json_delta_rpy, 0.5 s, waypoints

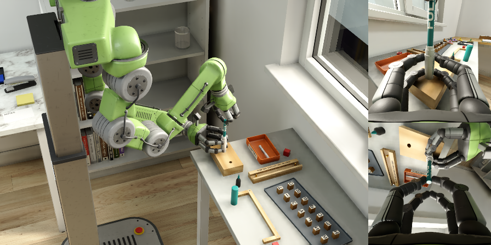R 476 -67 188, 32 11 -94, -31 95 0, 5, tips 18 -11 145, 18 10 145, -18 5 147, -18 -6 147. L 457 -68 67, 57 -82 0, -82 -57 0, 12, tips 19 14 145, 18 -14 146, -18 -14 146, -18 14 145. Base. Camera -183 -1490 1382, 25 75 -61, 95 -33 -1

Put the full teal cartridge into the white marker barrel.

{"right": {"position": {"x": 0.0, "y": -0.3, "z": -48.5}, "rotation": {"roll": 0.0, "pitch": -0.1, "yaw": 0.0}, "grip": 0.00, "thumb": {"thumb_x": 0.0, "thumb_y": 7.6, "thumb_z": -3.3}, "index": {"index_x": 0.0, "index_y": -10.8, "index_z": -4.6}, "middle": {"middle_x": 0.0, "middle_y": -16.3, "middle_z": -8.3}, "ring": {"ring_x": 0.0, "ring_y": 15.7, "ring_z": -7.5}}, "left": {"position": {"x": -0.1, "y": -0.2, "z": -0.2}, "grip": 0.00, "thumb": {"thumb_x": 0.1, "thumb_y": -28.9, "thumb_z": -17.0}, "index": {"index_x": -1.0, "index_y": 42.1, "index_z": -28.0}, "middle": {"middle_x": -1.0, "middle_y": 41.9, "middle_z": -28.0}, "ring": {"ring_x": -1.0, "ring_y": -42.1, "ring_z": -30.0}}}
